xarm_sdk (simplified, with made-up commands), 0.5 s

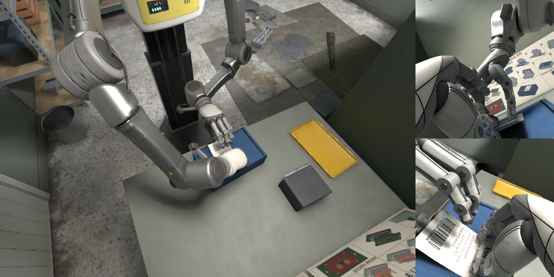R 620 -20 89, -27 5 -96, -3 100 6, 26, tips 15 30 134, 25 72 136, 7 71 136, -11 73 131. L 555 -25 120, 79 -1 -61, -61 -10 -79, 56, tips 13 -14 134, 25 -87 135, 6 -87 135, -11 -87 131. Base. Camera 876 -201 766, -47 19 -86, 43 90 -3
right.set_servo_cartesian([620.0, -19.7, 88.8, 176.3, -15.8, -177.5])
right.set_gripper_position(212)
right.move_thumb(15.1, 29.6, 134.3)
right.move_index(24.9, 72.0, 135.6)
right.move_middle(6.6, 71.4, 135.5)
right.move_ring(-11.0, 72.9, 131.5)
left.set_servo_cartesian([554.7, -24.7, 120.0, -127.9, -5.0, -86.7])
left.set_gripper_position(463)
left.move_thumb(12.6, -14.1, 133.9)
left.move_index(25.1, -86.6, 135.1)
left.move_middle(6.5, -86.9, 135.2)
left.move_ring(-11.1, -87.0, 131.4)
base.move(0.0, 0.0, 0.0)

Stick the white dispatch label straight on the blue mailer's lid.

right.set_servo_cartesian([620.5, -20.0, 90.8, 176.5, -16.0, -177.5])
right.set_gripper_position(214)
right.move_thumb(15.0, 29.2, 134.6)
right.move_index(25.1, 72.0, 134.9)
right.move_middle(6.6, 71.5, 135.6)
right.move_ring(-11.3, 74.3, 132.2)
left.set_servo_cartesian([555.6, -24.5, 119.3, -128.0, -5.0, -86.6])
left.set_gripper_position(464)
left.move_thumb(12.7, -13.6, 133.8)
left.move_index(25.1, -86.8, 135.1)
left.move_ring(-11.1, -87.7, 131.3)
